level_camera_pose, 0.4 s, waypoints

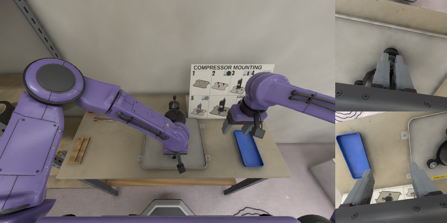R 251 454 267, 0 100 0, -100 0 -1, 66. L 31 617 238, 1 99 10, -100 1 -1, 12. Base. Head 0 52. Camera 665, 0 79 62, 100 0 0
R563613317500600500400500499066 L508654309501599510400501499012 B500500500 E500500

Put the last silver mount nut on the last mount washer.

R563614317499600500400499499066 L508654309500599510400500499026 E501499
